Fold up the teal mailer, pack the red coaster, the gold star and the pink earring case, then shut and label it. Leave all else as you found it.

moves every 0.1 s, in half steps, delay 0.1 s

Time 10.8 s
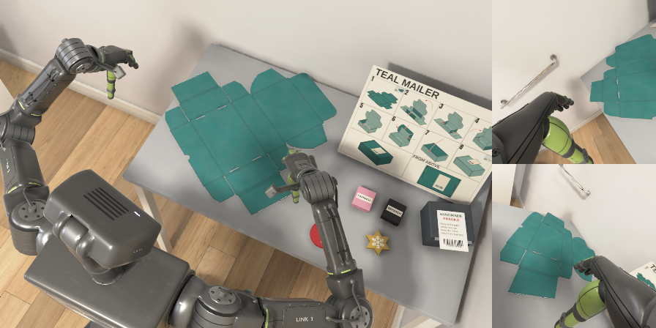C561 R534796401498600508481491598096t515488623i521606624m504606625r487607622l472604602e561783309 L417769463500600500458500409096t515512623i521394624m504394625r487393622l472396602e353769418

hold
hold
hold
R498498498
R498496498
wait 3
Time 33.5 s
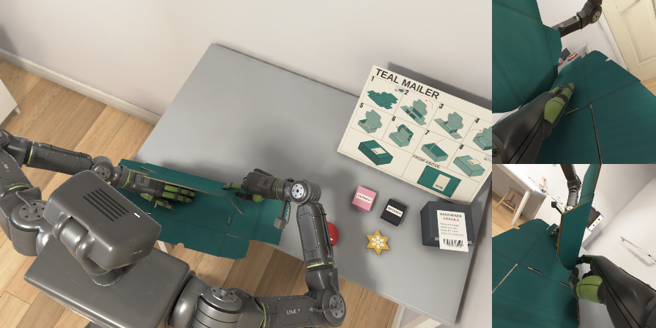C561 R504827403471595516415468541000t532574599i528614620m506540564r490538559l478537555e550800316 L440847406531595495405531505031t555396574i527356597m506345600r482355595l461378586e339771408

Rt502509488i507493502 Lr501503504l500499500
Rt502510487i506492503 Lm497508508r501503504
Rt502510486i506491503 Lm497510509r501503505
Rt502511485i506490503 Li499502502m497510510l500500499
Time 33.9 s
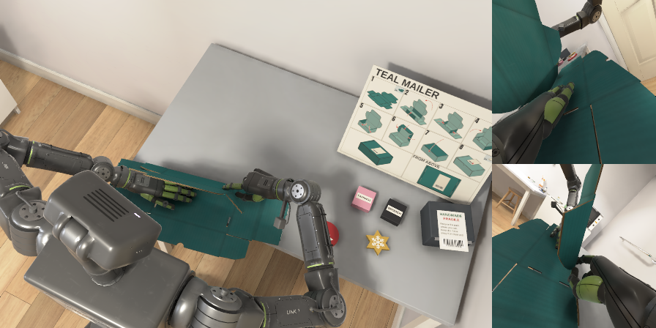C561 R504827403471595516415467541000t532574599i529614620m506540564r490538559l478537555e550800316 L440847406531595495405531505030t555396574i526357597m506346600r482355596l460376585e339771408

Lm497510510
Rt501512484i506489503 Li500502502m497511510l499499498
Rt501512483i505488504 Lm496511510l499499498
Rt501513482 Lm496511510
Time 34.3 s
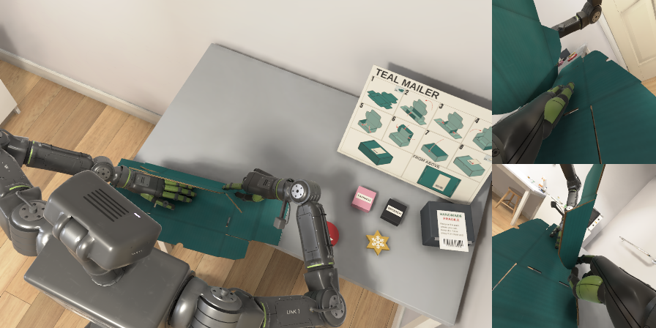C561 R504827403471594516415467541000t533574599i529613620m506540564r490538559l478537555e550800316 L441847406531595495405531505029t555396574i526357597m506347601r482354597l460378587e339771408

R493504503494494499500t501513481i505487504 Lm496511511
R517498526491486502500t500513480i505486504 Li500501501l500498498
R542498542487484505500t500514479i505485504 Lr501503502
R563508531474490504500i504484505 Lm496510511r501503503
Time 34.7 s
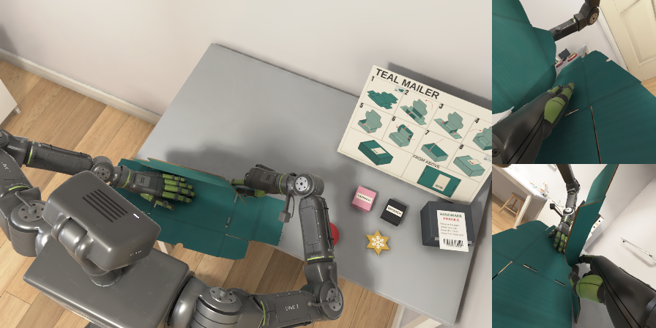C561 R506826407468594512414466538000t535579595i530616619m506540564r490538559l478537555e549800320 L440846406531595495405531505029t555396574i526357597m505347601r482355597l460378587e339770408

R576516509467498501500t498508485i504484505 Lr500503503l500498498
R580520490466506496500t498506487i505484505 Li500502502m496511511r499505504l500499498
R570516481471516493500t498501496i502489503 Lm495511512r499503503
R565518474474522490500t498498503 Lr499504503
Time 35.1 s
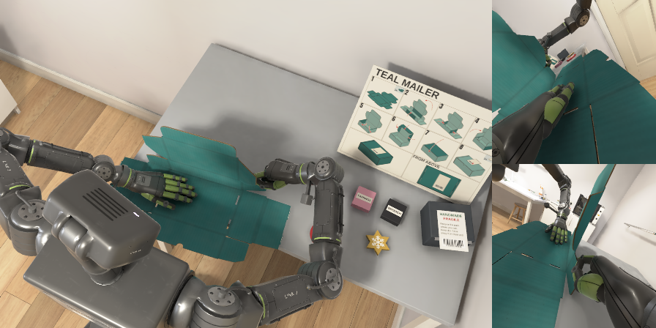C561 R521828409467594492416475547000t535587582i532608622m506540564r490538559l478537555e548795331 L441846407530595495405530507030t555396574i527357597m505346601r483355597l460377586e339770408

R560514473476524490500t498496506i501491502 Lm496511512r499504503l500499499
R554506471476524490500t499496507i499494501 Lr499502501
R552502471477526493500t499496507i499497500 Li500502502m496512511r499502500l499498498
R550500470479526495500i498502500 Lm496513512r498501499l499498498
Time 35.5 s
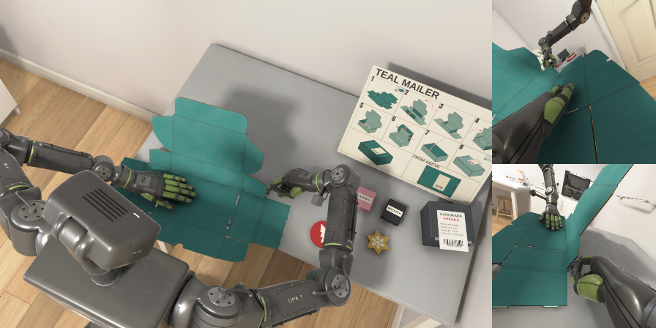C561 R534831402470593479425491566000t533582589i532597624m506540564r490538559l478537555e552792327 L441846406530595495405531506030t555396574i527357597m505346601r483355597l460377586e339770408

R543500475481522496500t500497504i498511498 Lm496512511r498500498
R522498486488512497500i498511498 Li500502503r499501499
Ri498508498 Lr499501501l500501500
Lm496513513l500501501
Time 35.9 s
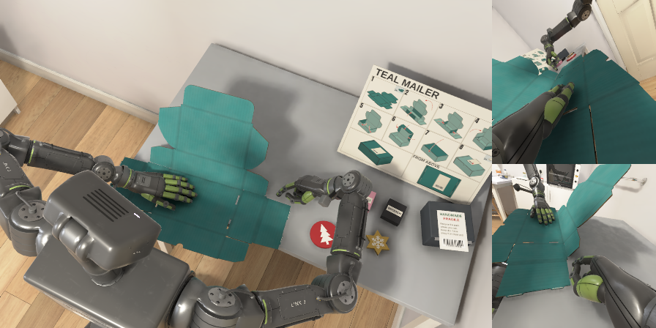C561 R541831397469591473435500576000t533579594i529607622m506540564r490538559l478537555e555790322 L441847406530595495405530506030t555396574i526356597m504345600r482354594l460376584e339770408

Ri500502499 Li500502502r500502502
Lm496514514r500502503
R498500502
R478506524500494500500e492498527 Li501502503r501502503
R452514548500486500500 Lm496515514r501502503
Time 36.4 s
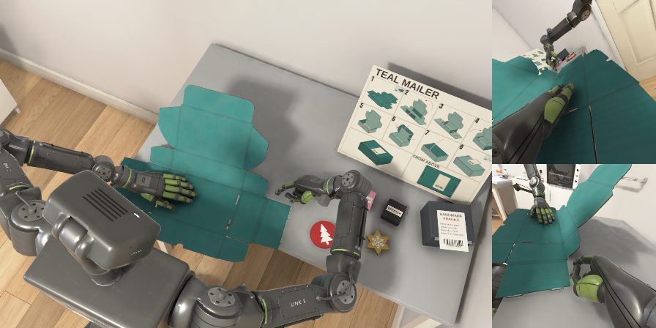C561 R540831398469591473434500575000t533578594i529610621m506540564r490538559l478537555e555790323 L441847406530595495405530506030t555396574i526356596m504345600r481354595l460377585e339770408

R445504533502488500500 Lm496515514r501502503
R453490491504500501500 Li501501501m496515515r501503504
R459478456505512503500 Li500502502r500502502
R452472440505522505500 Li500501501m495516515r500503503
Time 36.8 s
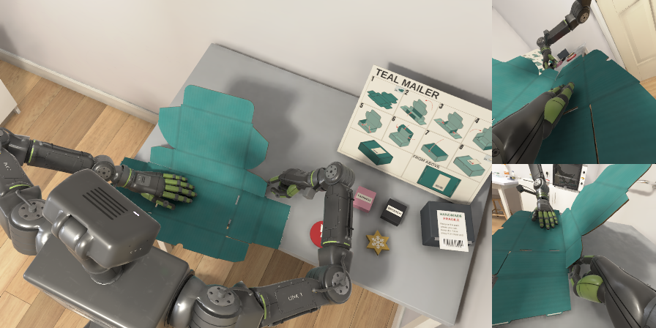C561 R529831401470591473431499572000t533578594i529610621m506540564r490538559l478537555e552791327 L441847407530595495405531506030t555396574i527356597m505345600r482354596l460377585e339770408

R439474445507526506500 Lr500503504
R427482461507528506500 Li500502501r500501502
R420492482507530506500 Lr501502503
R418500502509530506500i501500500e498508465 Lm496516515r501503504
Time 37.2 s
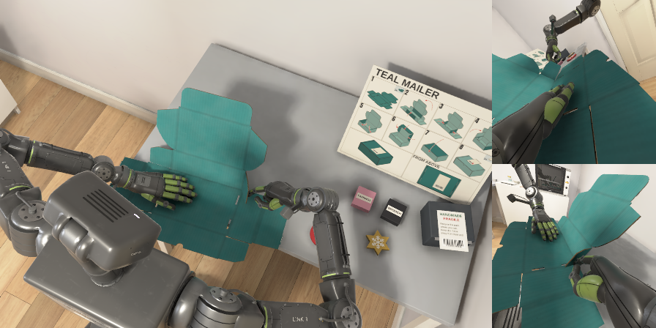C561 R515827392463591485447493585000t533578594i528610621m506540564r490538559l478537555e556792308 L441846406530595495405531506030t555396574i527357597m504346601r482354596l460377585e339770408

R424512519509530506500 Li500503503
R431520533509530506500
R445526541509528504500
R463530543510526502500 Lr501503503
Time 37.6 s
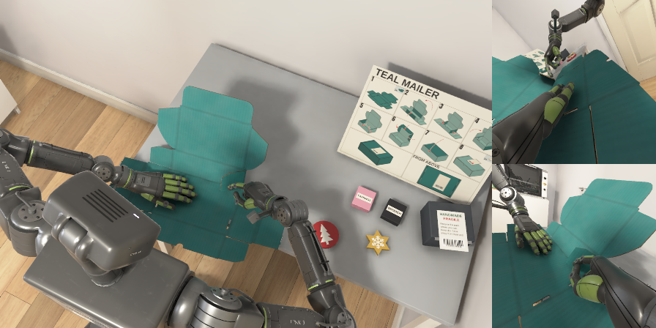C561 R499830397457590500468485594000t533578594i529609622m506540564r490538559l478537555e554796304 L441846406530595495405531506029t555396574i527358597m504346601r482355597l460377585e339770408

R481522529506518501500i500502499 Li499502503
R495508511 Lm496517515
hold
R502500500 L488516506i500501501r501503504
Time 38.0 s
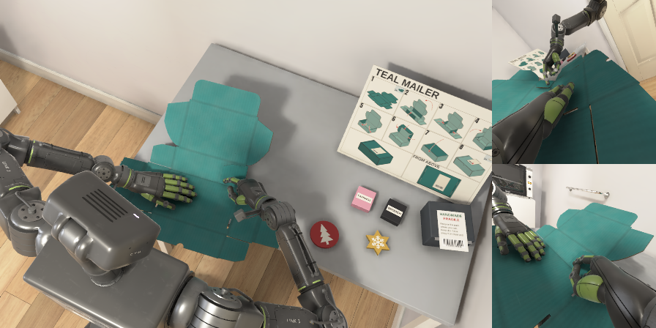C561 R496834402457590508478481596000t533578594i530609621m506540564r490538559l478537555e550802305 L441846406530595495405531506029t555396574i527358598m504346602r482355597l460377585e339770408

R514488485496490499500 L488494506i500500501
R528472465492478498500 L490464506
R540468460492474498500 L503448507503502515500i500499499r501501500
R543474467493476496500 L516444504512504519500m499509507r500498497e513474515
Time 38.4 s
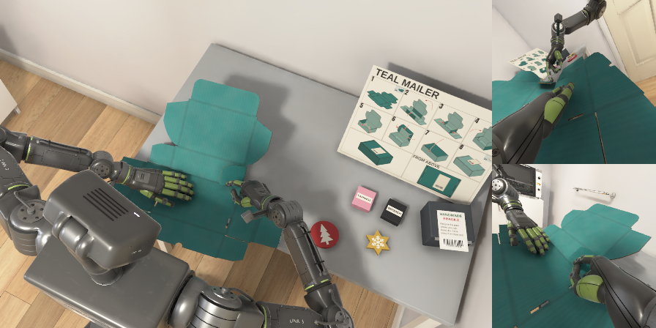C561 R500830397457590501468484594000t533578594i529611621m506540564r490538559l478537555e553798304 L440841407527596494404527506023t555396574i527357598m501359613r483358601l460377585e339767409

R547482472493476496500i500499501 L526444502518504521500i500500499m502494495
R560488481493474496500 L533438501520504521500i500501500m503487489r499498498
R573492486493474496500 L537430500524504522500i500501500m503487488
R569500477506480493500 L539426501526506522500i500496495m502491492
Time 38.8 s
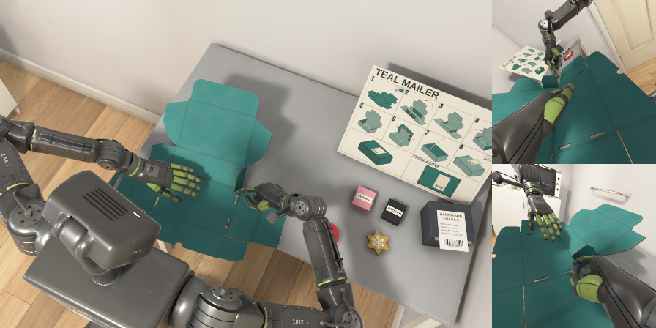C561 R512827392461591488451490587000t533578594i529610622m506540564r490538559l478537555e557792304 L446828408512599507401512512024t555396574i526361602m503353609r483355598l460377585e343763413

R558508464523488491500 L537428500526506522500m501495495
R541512454532494495500 L523452497517504516500
R529510453533498497500 Li501497496
R517508455533502499500 Li500501500
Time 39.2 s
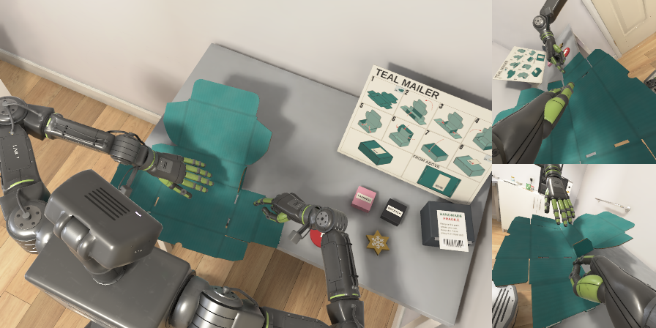C561 R524829384465594501444478580000t533578594i529610622m506540564r490538559l478537555e558788294 L452816409500598521401496516028t555396574i526359600m504347602r482355598l460377585e356757420

R506506454534504504500
R500508455533504508500 Li501497496
R498508454533506508500
R498508454533508508500
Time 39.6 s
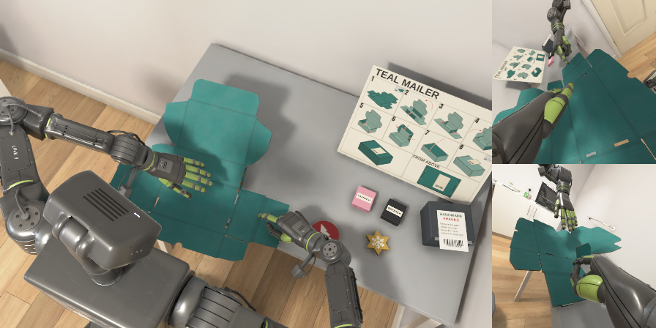C561 R525831376463589526447457573000t533578594i529610622m506540564r490538559l478537555e557782277 L452816409500598521401496516027t555396574i526361603m504347602r482355598l460377585e356756420

R496508456531506507500 Li500496495
R496510456533506510500e437550434
R498510456531506509500e422568439 L498498500
R498506471519504504500e443548462
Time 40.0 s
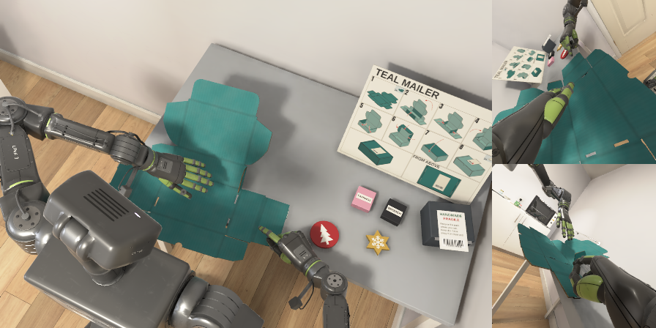C561 R525832367460578549454437563000t533578594i529610622m506540564r490538559l478537555e548786262 L452816409500598521401496516028t555396574i526360601m504347602r482355598l460377585e356756420

R496502489e478518489
hold
hold
hold
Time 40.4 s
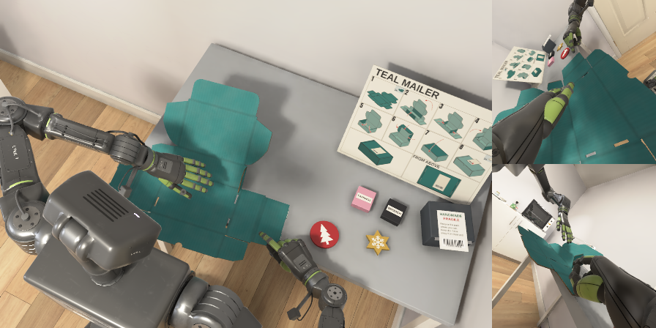C561 R525833364460574554456433559000t533578594i529610622m506540564r490538559l478537555e540792257 L452816409500598521401496516028t555396574i526359601m504347602r482355598l460377585e356756420

hold
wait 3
R498498500 Lt500500501m500501501
Lt501505506i501504504m500517513r501507507l500501501
Lt497512513i502515513m500572523r503549524l502517513
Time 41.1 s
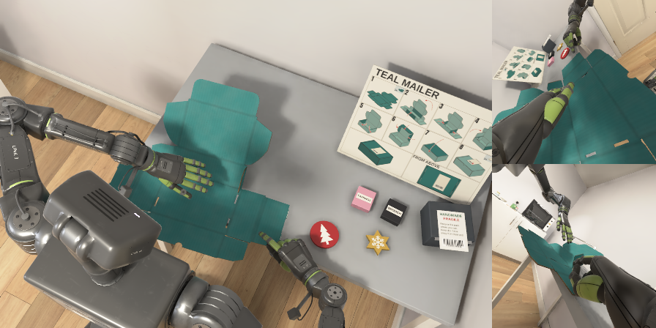C561 R525833364460574554455433560000t533578594i529610622m506540564r490538559l478537555e540792257 L452816409500598521401496516028t555396574i526359601m504347602r482355598l460377585e356756421

Lt489518517i503523517m501607489r506595504l510562516
Lt479518513i502520512m501589447r507596457l517583485
Lt481512508i501514506m501543442r505556439l515564457
Lt488508503r502513456l510526457
